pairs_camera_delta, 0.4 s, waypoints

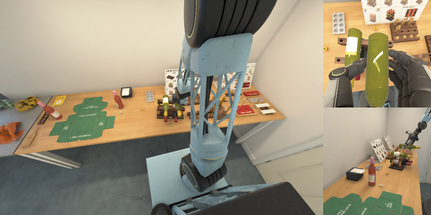R 138 -53 918, 3 16 99, 100 1 -3, 49, tips 0 -36 175, 30 37 179, 0 37 178, -30 29 177. Base. Camera 922, 0 -62 -78

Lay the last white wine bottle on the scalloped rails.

position x=-5 y=+11 z=+7 rotation rx=-0.3 ry=-0.5 rz=+0.6 grip=-15 thumb thumb_x=+0 thumb_y=+29 thumb_z=-9 index index_x=+0 index_y=-19 index_z=-5 middle middle_x=+0 middle_y=-19 middle_z=-4 ring ring_x=+0 ring_y=-9 ring_z=-3 | base forward=+0 left=+0 turn_left=+0.0
